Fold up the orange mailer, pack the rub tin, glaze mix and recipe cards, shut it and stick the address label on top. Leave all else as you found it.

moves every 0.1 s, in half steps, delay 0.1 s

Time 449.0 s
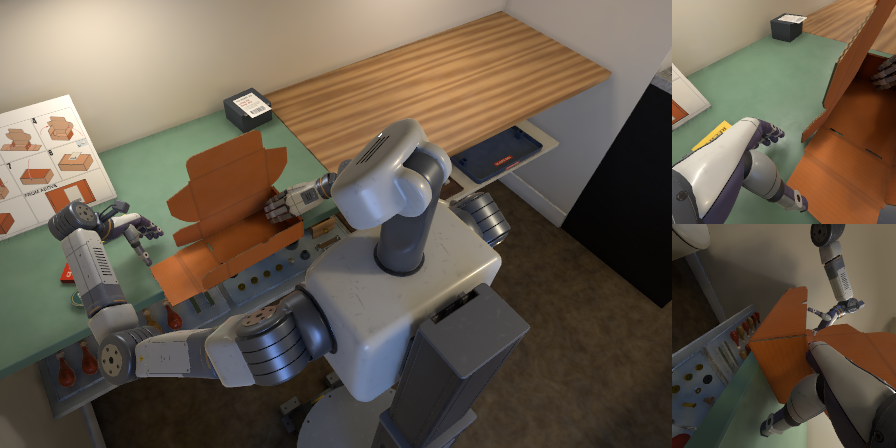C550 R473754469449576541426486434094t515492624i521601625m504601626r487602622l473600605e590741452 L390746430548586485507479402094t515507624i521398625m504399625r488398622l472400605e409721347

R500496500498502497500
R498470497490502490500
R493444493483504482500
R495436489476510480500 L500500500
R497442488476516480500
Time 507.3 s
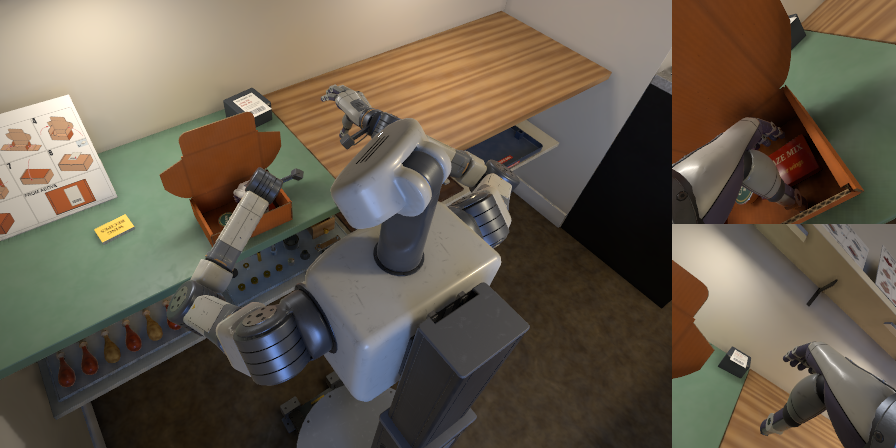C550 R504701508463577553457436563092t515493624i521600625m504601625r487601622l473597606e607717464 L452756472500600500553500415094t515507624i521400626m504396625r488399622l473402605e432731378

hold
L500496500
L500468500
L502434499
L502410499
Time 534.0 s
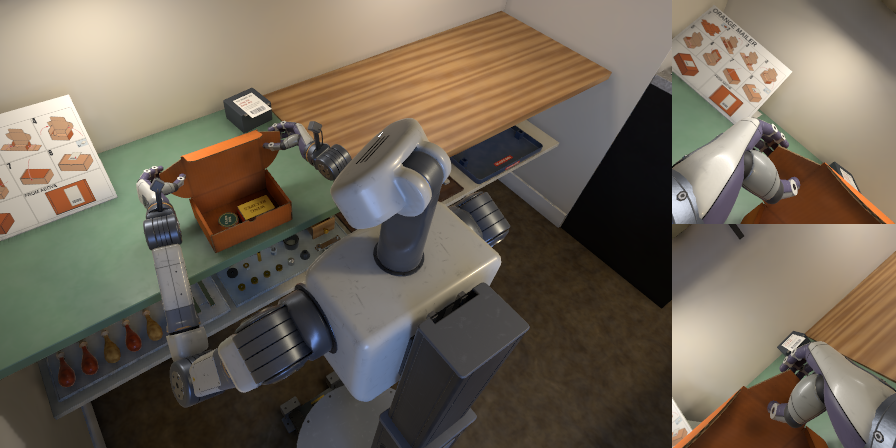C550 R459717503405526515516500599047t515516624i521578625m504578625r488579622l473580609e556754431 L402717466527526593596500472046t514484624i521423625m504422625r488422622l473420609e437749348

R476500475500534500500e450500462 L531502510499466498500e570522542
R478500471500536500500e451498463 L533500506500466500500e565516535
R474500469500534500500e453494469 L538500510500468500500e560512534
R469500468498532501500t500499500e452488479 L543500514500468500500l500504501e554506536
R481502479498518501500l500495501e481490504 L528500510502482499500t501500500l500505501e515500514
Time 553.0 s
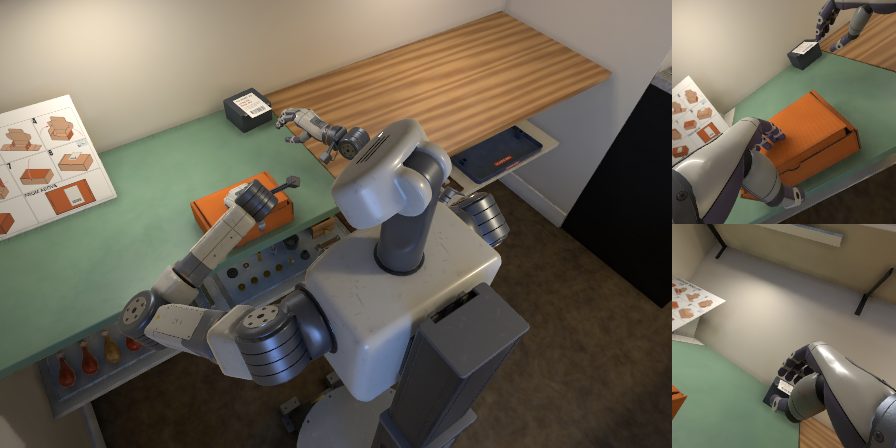C550 R468727524429562534451422539030t515525624i521569625m504569625r488570622l473573610e582737457 L453737450503599510556507418081t515498624i521406625m504399625r488408622l472407608e414720365

R469516567517528508500 L500508500489500491500m500508501r500499500
R469518567517528508500 L498510501490500492500m500508501r500499500
R467518566516526506500 L498510501491500494500m500507500
R470516559516524506500 L500512500
R474512547513520505500 L502514499
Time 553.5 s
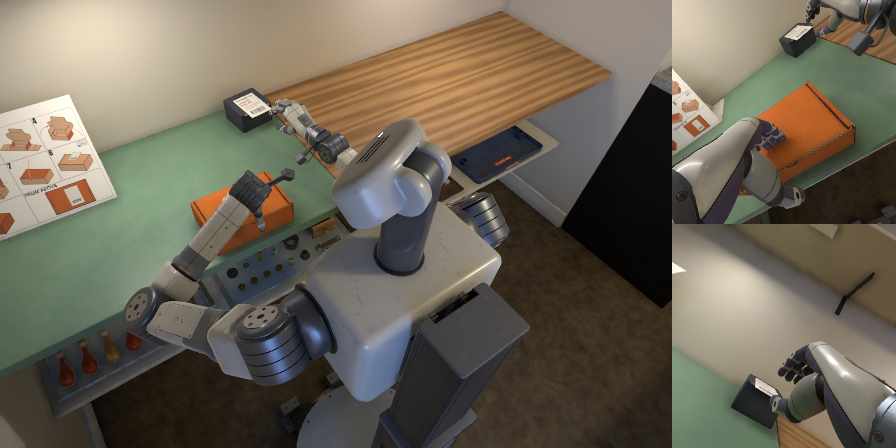C550 R460731543436551558465414537030t515525624i521569625m504569625r488570622l473573610e558742451 L452738450510599501556495418076t515498624i521408625m504405625r488408622l472407608e415720367

R484508526 L502514499m500505501
R494504509503504501500 Lm500505502
hold
hold
L502514496
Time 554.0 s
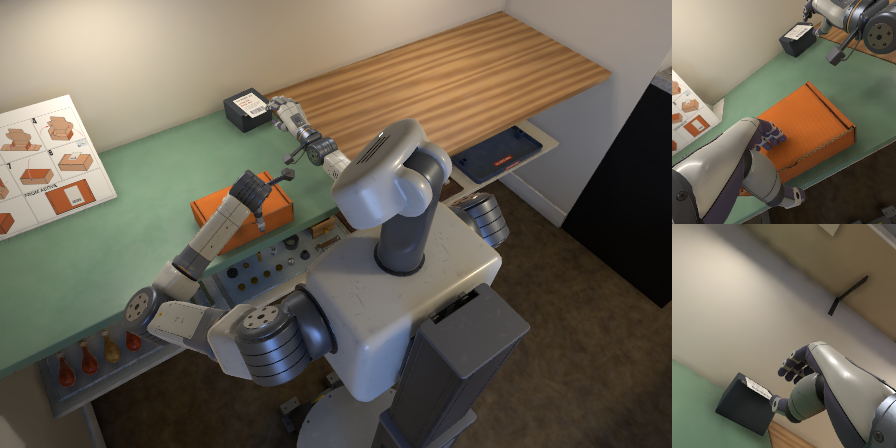C550 R457733549441545567470411534030t515525624i521569625m504569625r488570622l473573610e548740450 L452738450510600501556495418076t515498624i521408625m504406624r488408622l472407608e415720367

R502500496 L504514492 B502500500
R506500491 L508514487m500505502 B506500500
R510502486 L512514482 B510500500
R510504483 L513514479 B512500500
R510504483 L514514478 B512500500
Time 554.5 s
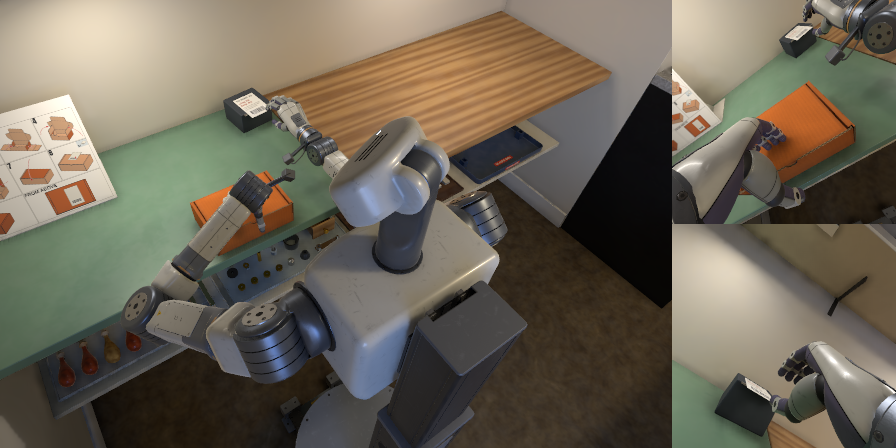C550 R457732549441545567470411534030t515525624i521569625m504569625r488570622l473573610e548742450 L453738450510600502556496418077t515498624i521408625m504405625r488408622l472407608e413720368

R510502483 L514514478 B511499500
R510500486 L512514482 B509499500
R509502492 L509514489 B506501500
R502500496
hold
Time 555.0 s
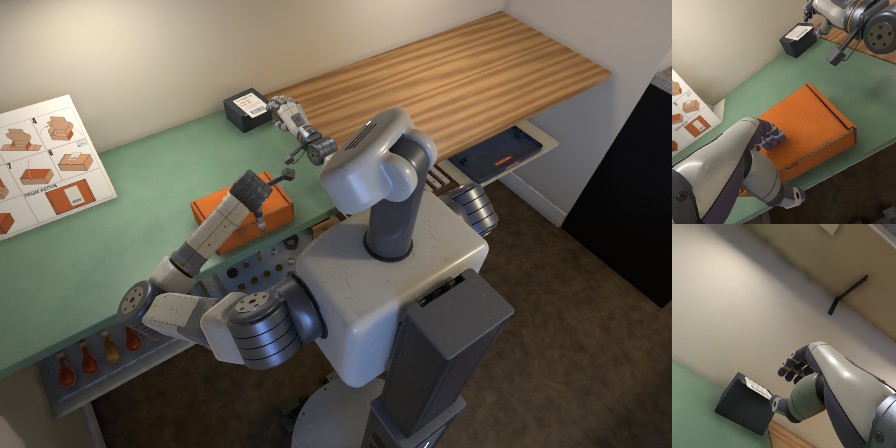C550 R457733549441545567470411534030t515525624i521569625m504569625r488570622l473573610e547746450 L452738451509600501557496418076t515498624i521408625m504407625r488408622l472407608e410721371

hold
Lm499504501
Lm499504501
hold
hold
R498504504 L498498501501502502500t500499500i500501500m499505501r500501500l500501500
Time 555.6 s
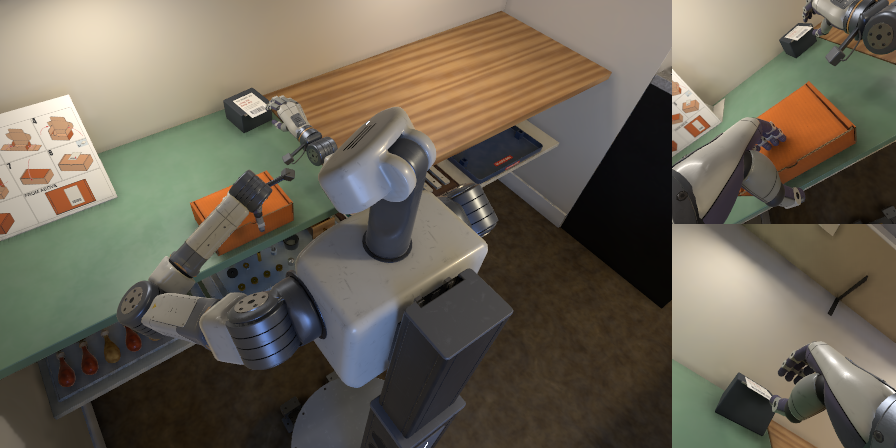C550 R457733549441545567470411534030t515525624i521569625m504569625r488570622l473573610e548746450 L452738450510600501556496417076t515498624i521408625m504406625r488408622l472407608e411721371

R485518517 L493488500506510505500t500488500i500512500m500513500r500512500l500512501
R473534531 L486476497511520509500i500512500l500512501
R468536539 L482468495512528514500t500489500i500511500m501506499r500511500l500506500
R468534539 L484466494514530517500t500490499m500504499l500502500
R474522532 L485468496516528516500t500498500m500504500r500502500
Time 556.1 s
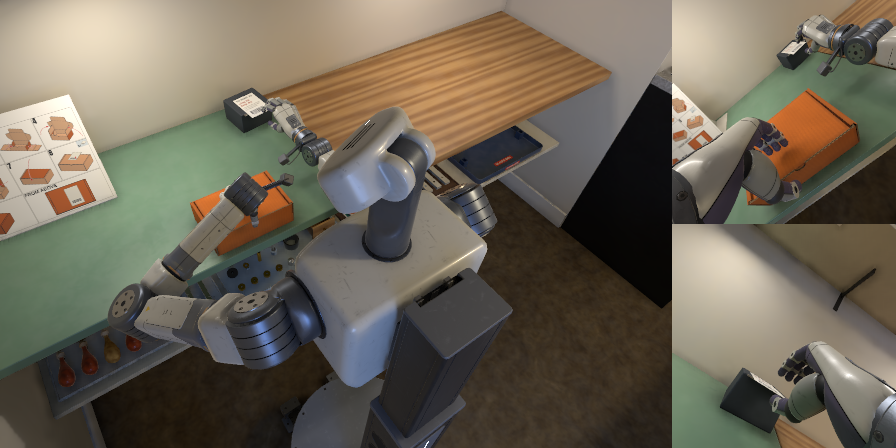C550 R452738555441545567470411534030t515525624i521569625m504569625r488570622l473573610e544741455 L450734450503600507545505411053t515487624i521420625m504419625r488420622l473419609e407719368

R476510526 L486472497513524513500t500490499i500507499m500504500l500501500
R479504522 L491482497507514507500t500502501i500501500m500501501
R480502521 L496494498504506502500t500503500i500498500
R489502515
hold
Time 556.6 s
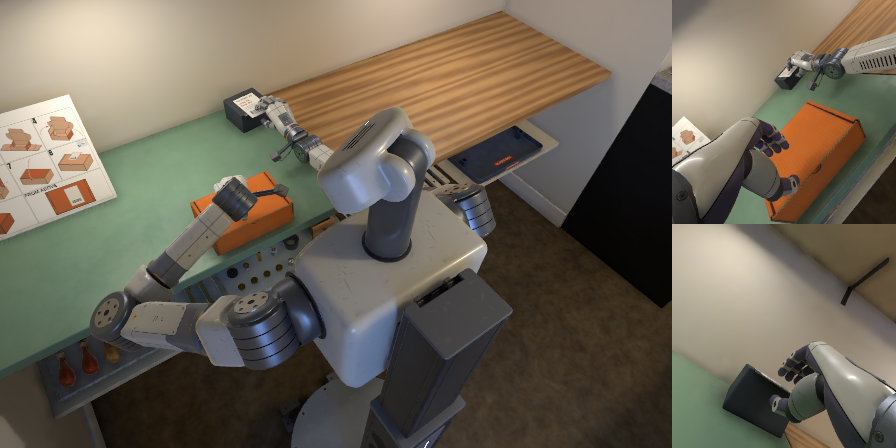C550 R446742562441545567470411534030t515525624i521569625m504569625r488570622l473573610e536730463 L447728449495598517528517405044t515482624i521424625m504422626r488422622l473420609e403715361

hold
hold
L500500500
Rt500505500i500495500m500495500r500495500l500496499 L498500501498502501500
L487500502496514501500
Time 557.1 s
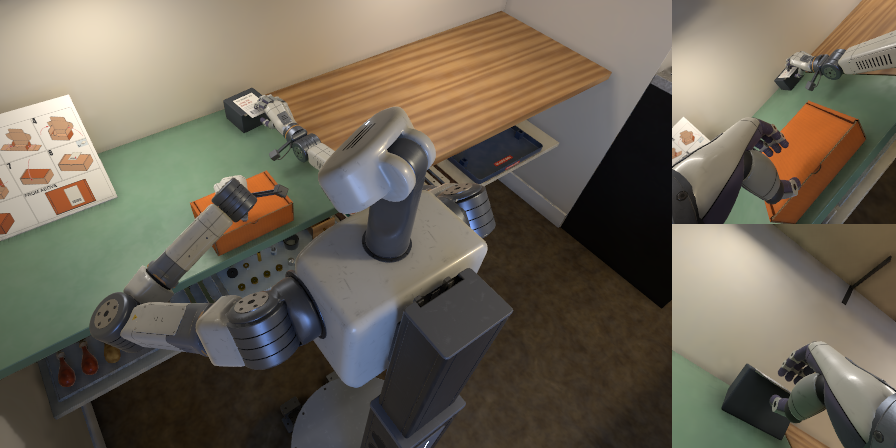C550 R445742563441545567470411534030t515525624i521569625m504569625r488570622l473573610e535728463 L447728450495598517528518406048t515484624i521422625m504422626r488422622l473419609e403715361

Ri500494500m500495500r500495500l500495500 L473498504494526502500
Rt500504500i500494500m500495500r500495500l500495500 L465496505492532503500
Ri500494500m500495500r500495500 L463496503492534503500
Rt500503500i500494500m500495500r500495500l500495500 L465498505491536501500
Rt500504500i500494500m500495500r500495500l500496500 L465498505491536501500
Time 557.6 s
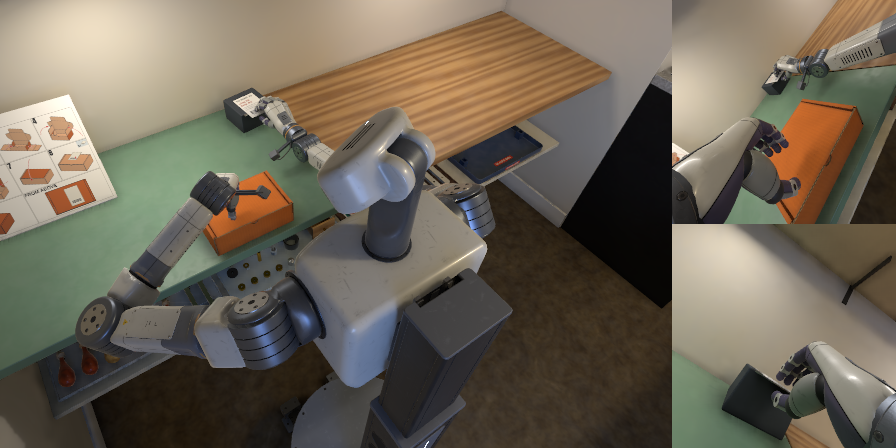C550 R445742562441545567470411534015t515531624i521561626m504561625r488562622l473565609e535728463 L440728450496599512506512401048t515484624i521422625m504422626r488422622l473419609e399711355

Rt500504500i500494500m500495500r500495500l500496500 L463496506492536503500
Rt500504500i500494500m500495500r500495500l500495500 L465496505492534503500
Rt500504500i500498499m500495500r500494500 L463496503492534503500
Rt499504500m500495500l500495500 L465498505492536503500
Rt499504500m500499500l500495500 L463498506491536501500
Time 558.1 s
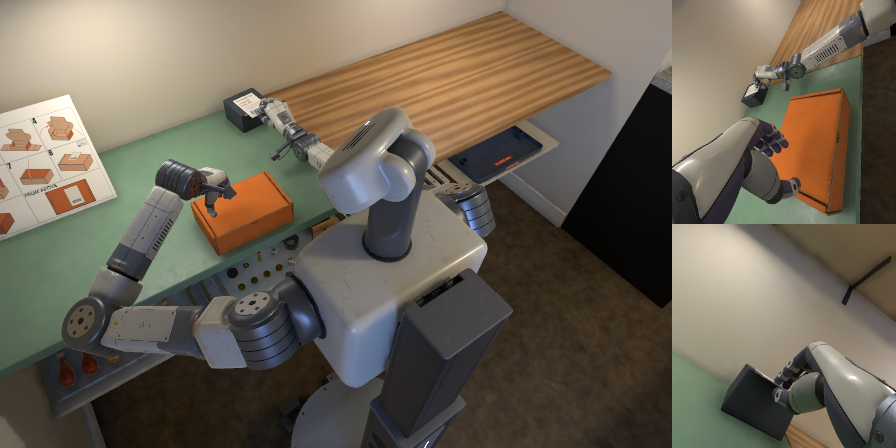C550 R445741563441545567470411534002t516537624i521554626m504554626r488554622l473558609e535728463 L431727451497600505473504404048t515484624i521422625m504422626r488422622l473419609e397705353

Rt500501500i500498500m500498499r500495500l500493500 L465498505491536501500
Rt502517494i500490497m500494497r500497499l500494500 L466496506492534503500
R500500500t504531484i499481492m501489494r501494497 L466498506491536504500
R502490499t506542474i498477488m501487492r502492496 L465498505491536504500e500480529
R503478498499500498500t506540475m501487492 L465498505492536503500
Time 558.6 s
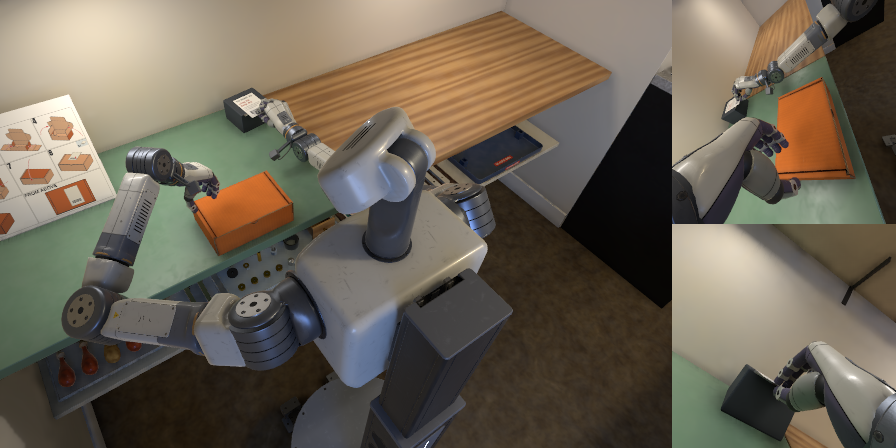C550 R445741562441545567470411534000t515539624i521552625m504553626r487551622l473550609e536729463 L421726452495600498443496418048t515484624i521422625m504422626r488422622l473419609e397702358

R504470495t506538477i499476488m500486493 L466496504492534503500
R507464493 L472496502492530503500
R510460490t505536478i498476487 L484498501496518501500
R510454490r500497498 L494500502
R510450486
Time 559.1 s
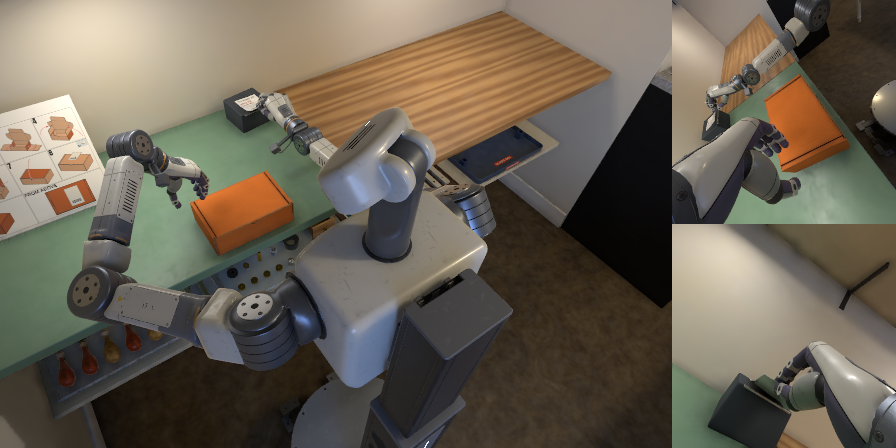C550 R447733561441546567470411534000t517544623i521552626m509552625r489544620l473549609e538732462 L414725453492600494423490437048t515485624i521422625m504422626r488422622l473419609e398698366

R511446485m496486492
R513442484
R514444485
R509464489
hold
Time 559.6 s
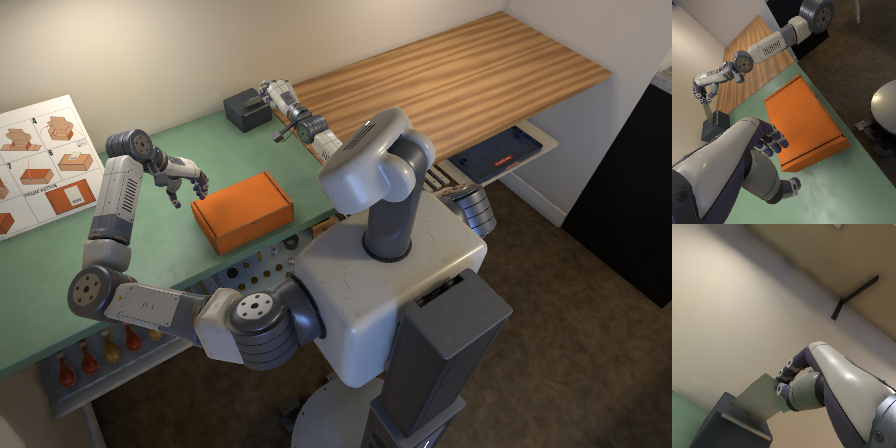C550 R450719557441546567470411534000t517544623i521552626m508552626r488544619l473549609e540736459 L413725453493600494423490437048t515485624i521422625m504422626r488422622l473419609e398698366

R498500501t505534479i498475486m497485491
L500500500
hold
Rm501487492
Re508496504
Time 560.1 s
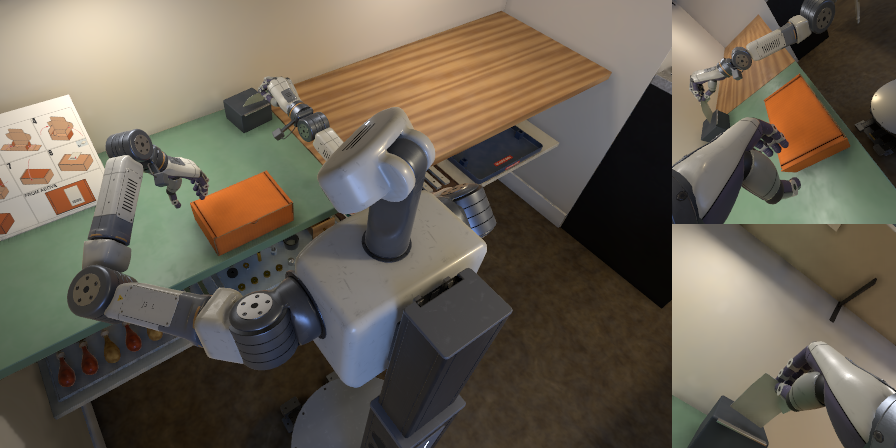C550 R450717557441546567470411534000t516544623i521552626m503551625r488544619l473549609e540736458 L413725453492600494423490437048t515485624i521422625m504422626r488422622l473419609e398698366

Ri498474486m502488494e513496508
hold
Re510498508
Rt505533480m500486492e512496511
Re514494510
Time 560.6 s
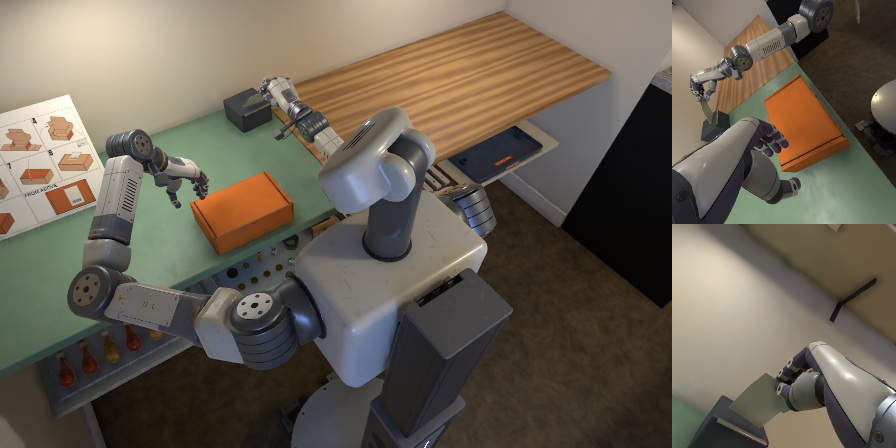C550 R450717557441546567470411534000t517544622i521552626m505552626r488544619l473549609e542736460 L413725453492600494423490437048t515485624i521422625m504422626r488422622l473419609e398698366

hold
Re511494509
Re515494511
Re516494513
Re513492513
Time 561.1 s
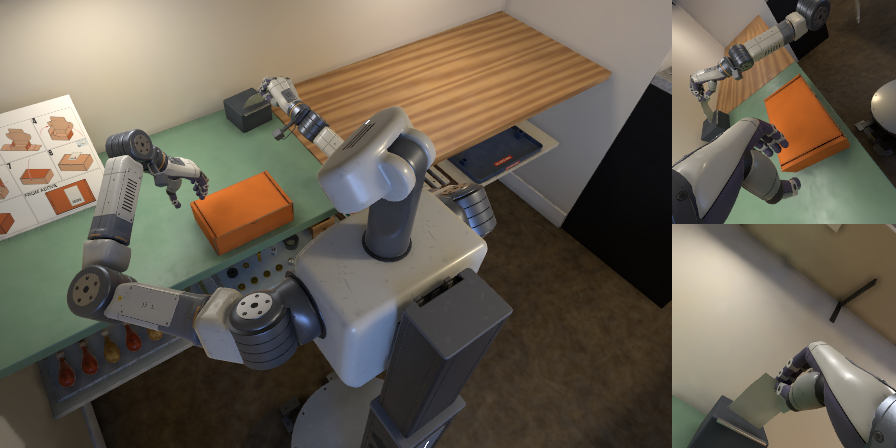C550 R450717557441545567470411534000t517544623i521552626m506552626r488544619l473549609e545734463 L413725453492600494423490437048t515485624i521422625m504422626r488422622l473419609e398698366

R500498500e516490513
Re517488515
Rt504532481i497473485m500485491e520488518
Re522484521
Re524478525
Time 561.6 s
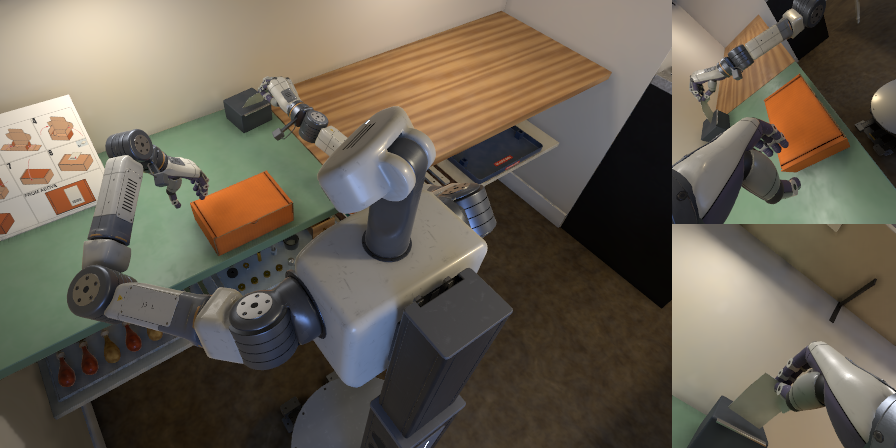C550 R450717557441545567470411534000t517544623i521552626m505552626r488544619l473549609e549732466 L413725453492600494423490437048t515485624i521422625m504422626r488422622l473419609e398698366

Rm503488493e525474526
Re527468530
Re526462531
R501498480500502500500t502532481m498485491e530474523
R503494444501504502500e537496508
